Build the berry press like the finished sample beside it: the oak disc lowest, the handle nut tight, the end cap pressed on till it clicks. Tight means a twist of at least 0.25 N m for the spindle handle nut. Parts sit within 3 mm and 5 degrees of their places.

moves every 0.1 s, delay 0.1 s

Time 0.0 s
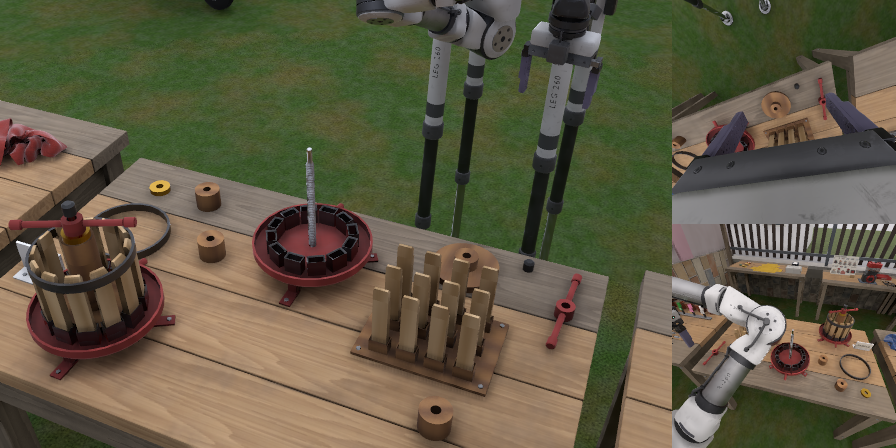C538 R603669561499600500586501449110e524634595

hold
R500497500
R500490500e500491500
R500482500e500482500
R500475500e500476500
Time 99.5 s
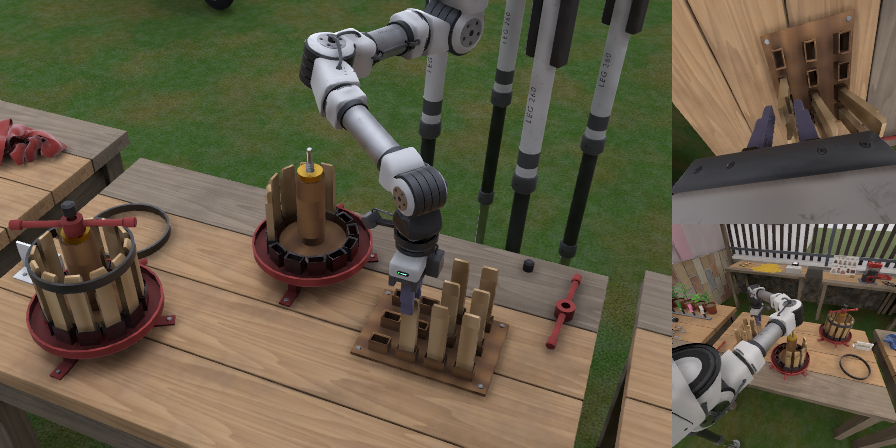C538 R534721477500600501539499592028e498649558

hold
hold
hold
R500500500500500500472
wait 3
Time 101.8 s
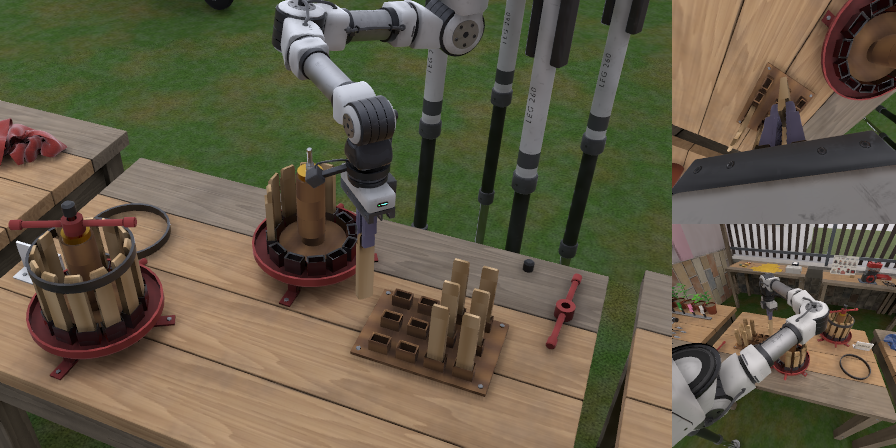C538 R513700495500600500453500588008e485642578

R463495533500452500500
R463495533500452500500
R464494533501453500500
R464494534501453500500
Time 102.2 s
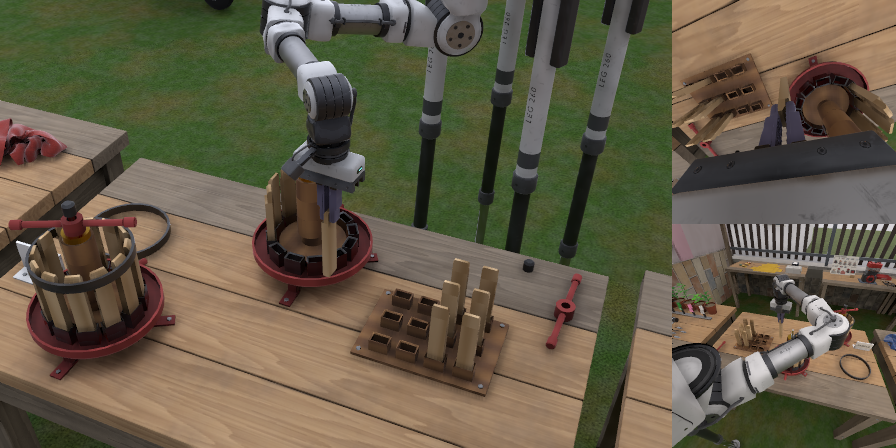C538 R498697509500600500408500540008e478643595

R463494534500453500500e491509538
R464495534500453500500
R465496532500455500500
R470499527500460501500
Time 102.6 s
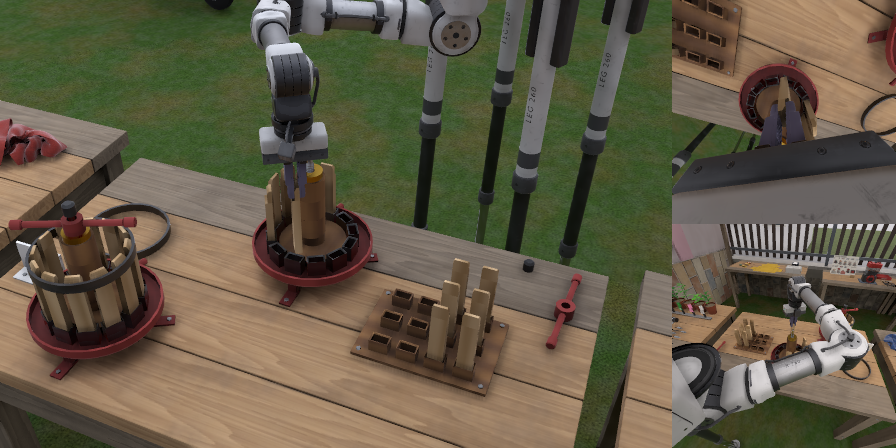C538 R483695523500600500403500475008e474646610

R476504522500468500500
R486511513501481500500
R494515506501492500500
R499511501
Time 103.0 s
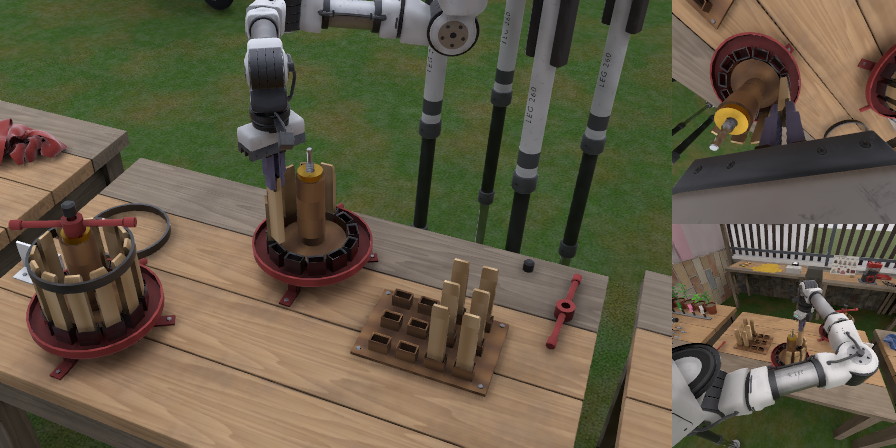C538 R475698530500600501420501441008e473649620

hold
R500500500
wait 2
R500504500499499500500
R500507500
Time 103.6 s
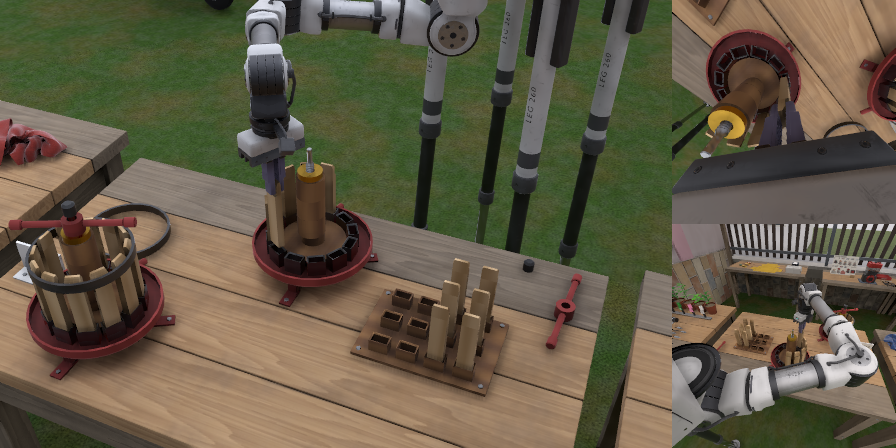C538 R475700531500600501420501440008e473650620

R500510500
R500512499
R500515499
R500517500
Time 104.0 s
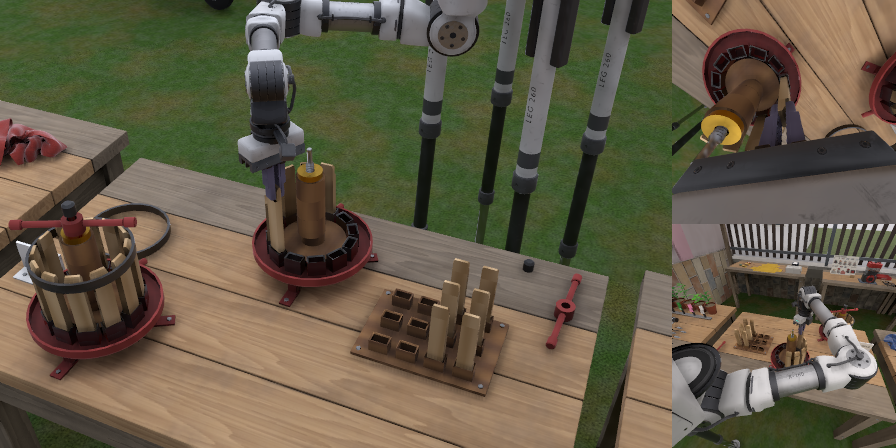C538 R474703531500600500421500439008e473652621

R500517500
R500514500499500501500
R500508500
hold
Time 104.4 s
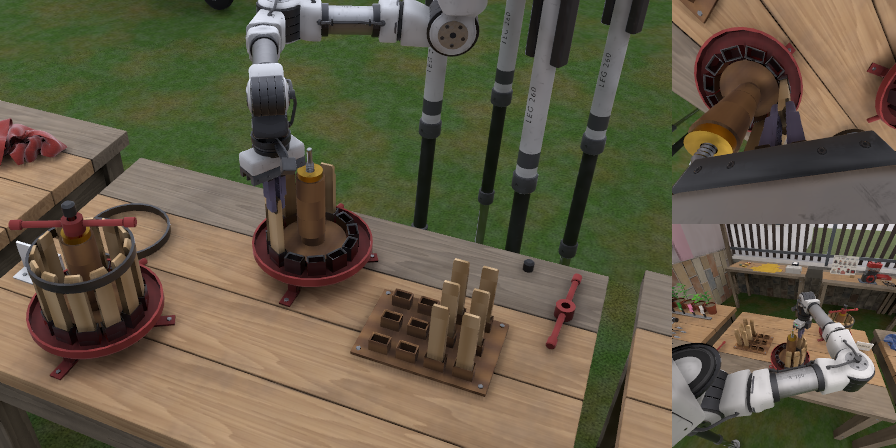C538 R475710530500600500421500439008e473655621

R500501500500500500500
hold
R500501500500500500520
hold
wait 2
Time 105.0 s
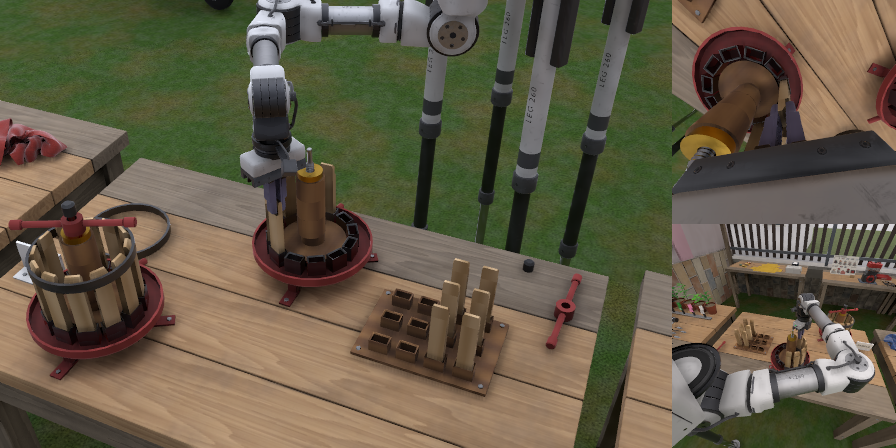C538 R475711531500600499421499439008e473655621

hold
hold
hold
hold
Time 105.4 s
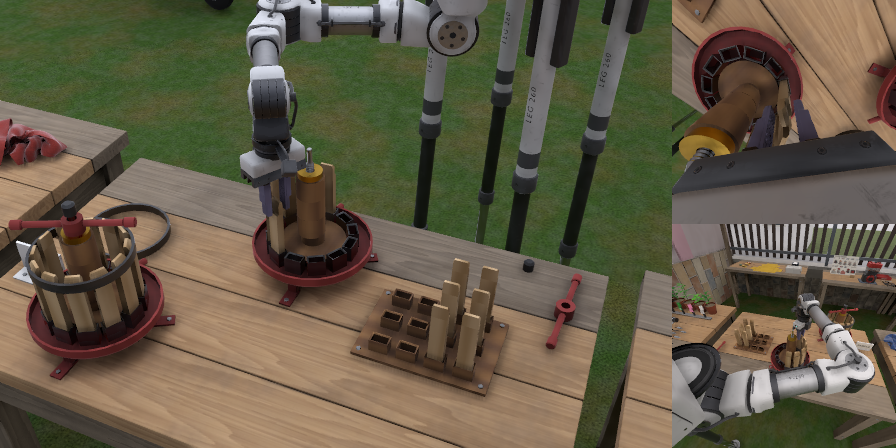C538 R475711531500600499421499439028e473655621

hold
hold
hold
R500492500
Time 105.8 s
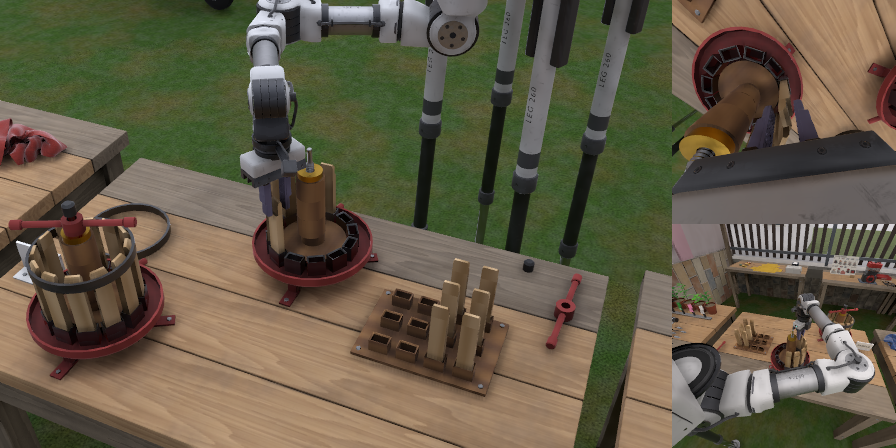C538 R475711531500600499421499439028e473655621

R501483499
R508470497500498500500
R518461494500497500500
R533459488500494500500
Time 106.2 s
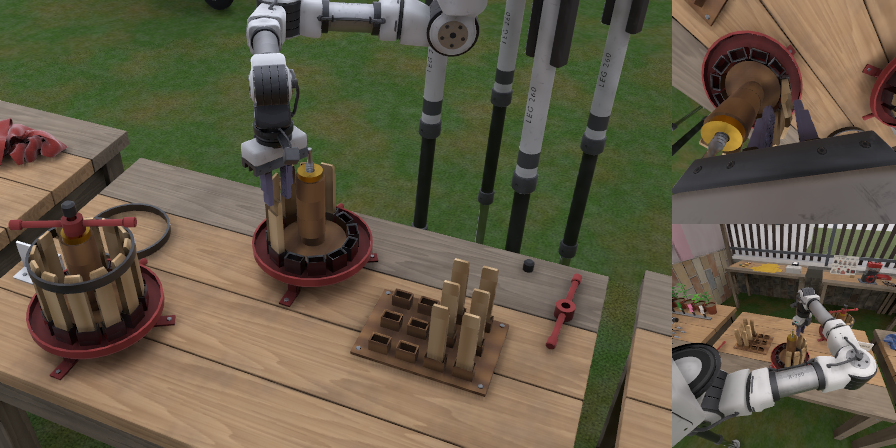C538 R477702530500600499422499438028e473652621

R546464483501492500500
R555476479501490500500e504488468
R558488478500490500500
R559502478500489500500
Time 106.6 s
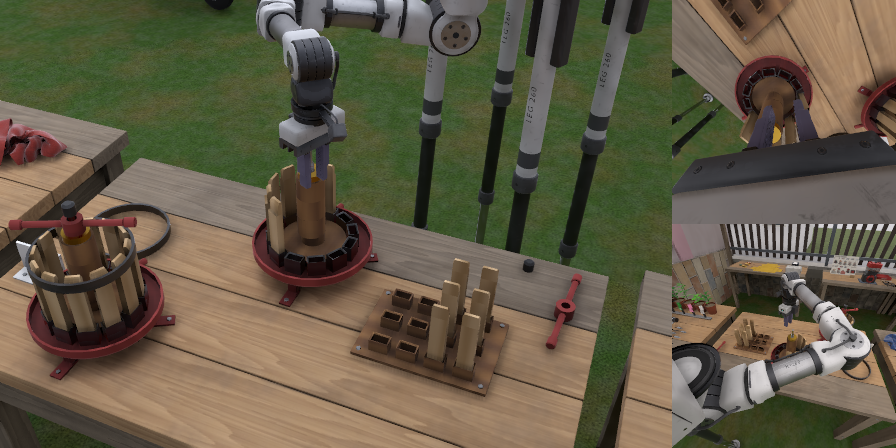C538 R496689523499600500429499429028e474644611

R559513479500489499500
R558519479500490499500
R557521478500490500500
R557521478500490500500
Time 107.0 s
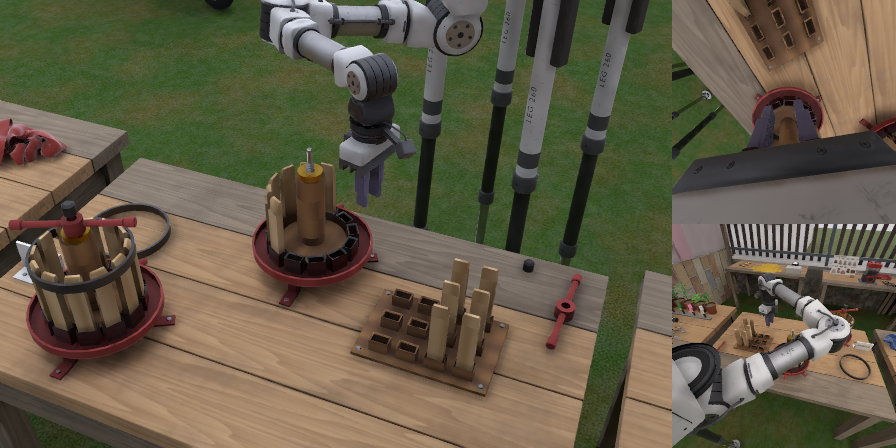C538 R520694514500600500440500420028e477645596

R558521478500489500500
R558521479500490499500
R556522479500490499500
R550525482500491500500e524516460
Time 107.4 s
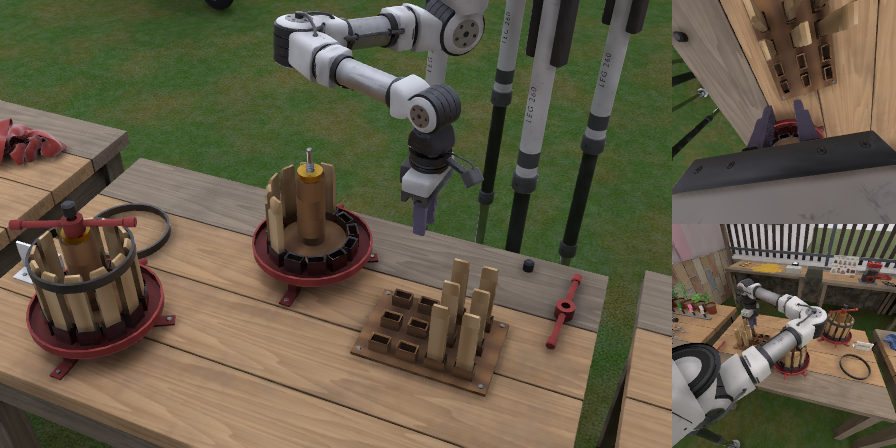C538 R544703505500600500453500412028e485647577

R540527485500493500500e521518468
R524529491500496500500e513517481
R510528496e505512493
R502524499e499511498
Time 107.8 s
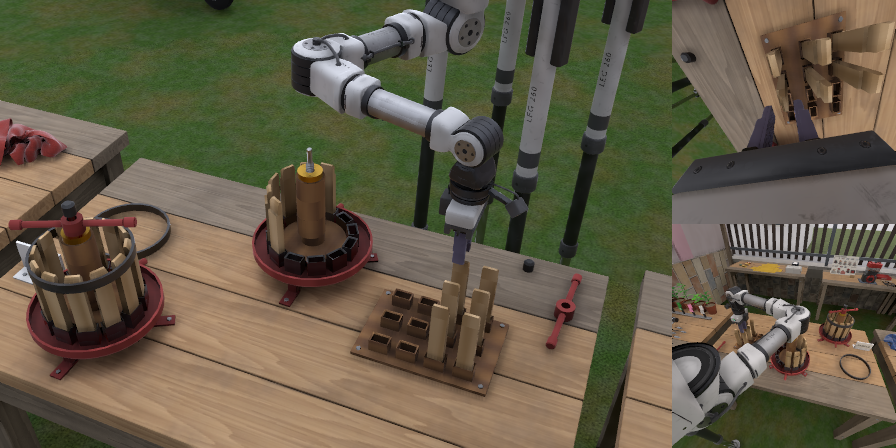C538 R557715500499600501461501408028e493654563

R500518500
R499509500
hold
R500500500
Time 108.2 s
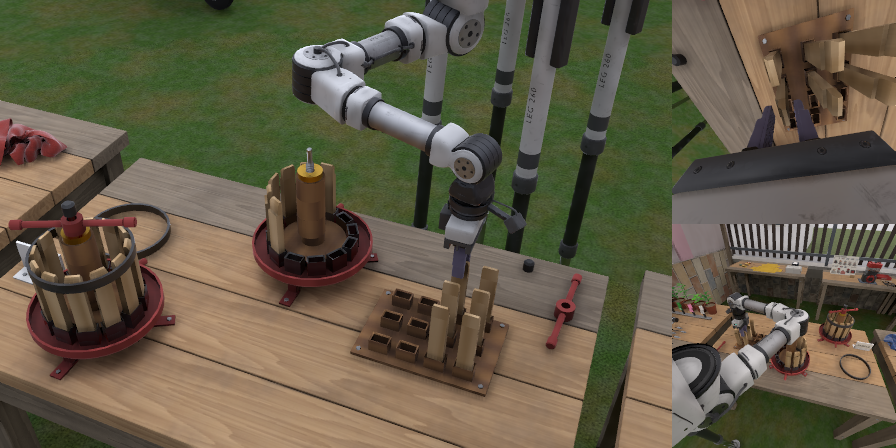C538 R558721500499600501461500408028e494657563

hold
hold
R500500500500500500472
hold
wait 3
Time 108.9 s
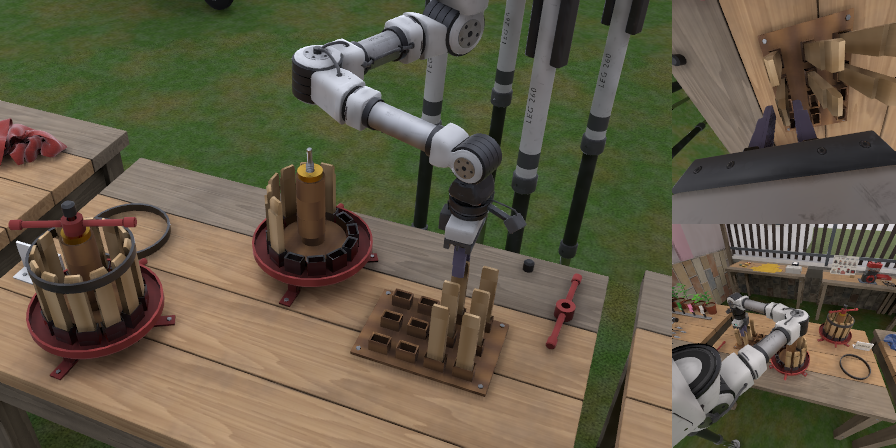C538 R558721500499600501461500408018e494657563

hold
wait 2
R500495500
R500487500
R500478500
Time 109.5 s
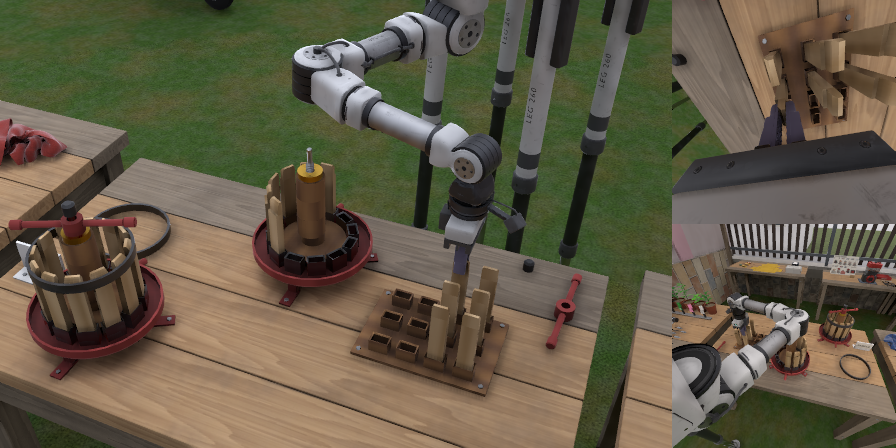C538 R558721500499600501461500408008e494657563

R500472501
R496467505500501500500
R490463511500503500500
R478468523500506500500
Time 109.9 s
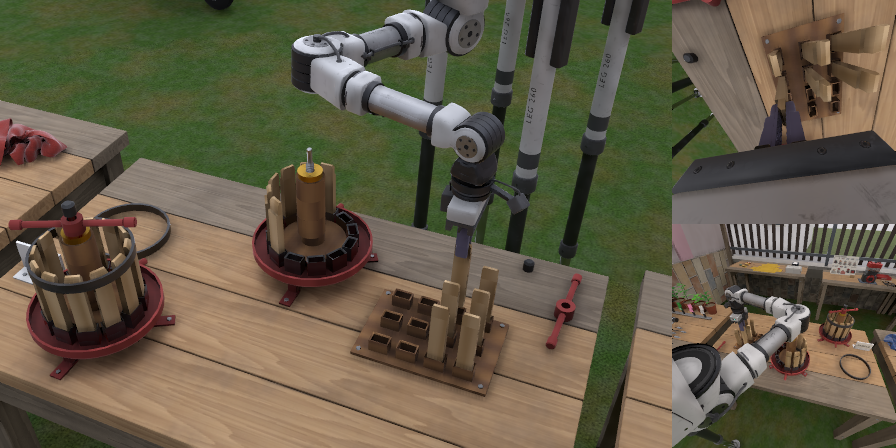C538 R557710501499600500460500408008e493651564

R464479537500510500500
R455489547501513500500
R452492551501514500500
R453493551501514500500e473501568
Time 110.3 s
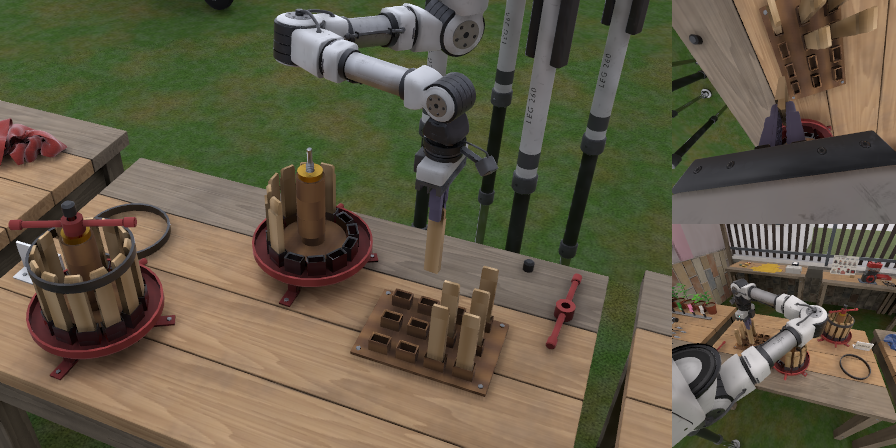C538 R544700514499600500449500414008e483646580

R452493550500514500500e479503570
R452493550501514500500e485503571
R452492551501514500500
R454494549501513500500
